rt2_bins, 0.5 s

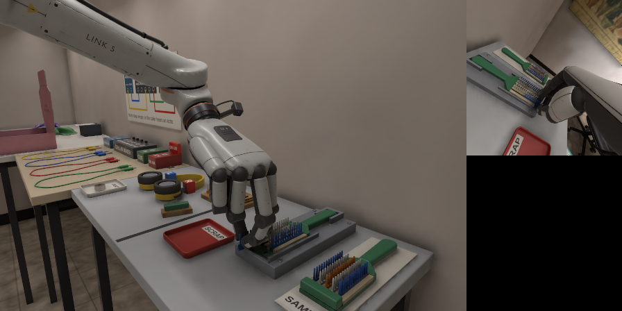R 525 -285 54, -4 -6 -100, -23 -97 7, 7, tips 21 53 176, 33 81 178, 9 81 178, -15 61 79, -31 60 72. Camera 157 -544 285, 77 60 -22, 61 -79 -2

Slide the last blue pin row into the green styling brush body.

0 102 134 128 129 128 128 240 128 127 128 128 128 128 128 129 128 129 125 133 129 126 134
